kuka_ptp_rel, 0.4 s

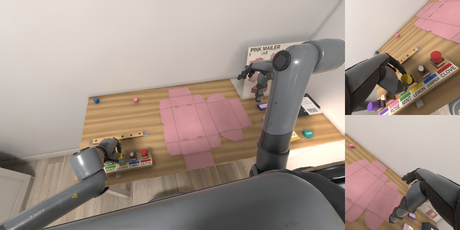R joints 6 16 24 138 26 -111 -2, 436 -382 321, 0 0 -100, 100 0 0, 96, tips 17 -13 122, 29 106 123, 6 107 125, -18 107 121. L joints -1 64 -54 135 1 -66 70, 368 178 94, -10 3 -99, -99 8 10, 9, tips 15 -29 123, 25 -64 124, 6 -45 63, -14 -43 56. Torso joints 770. Base. Camera 119 -15 712, 54 -12 -83, -21 -98 0

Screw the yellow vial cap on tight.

L: PTP_REL {A1 18.06, A2 13.69, A3 -10.65, A4 -1.25, A5 31.29, A6 26.29, A7 -46.15}
L: GRIP(0.0)
L: SET_thumb({thumb_x 1.1, thumb_y -1.0, thumb_z -0.8})
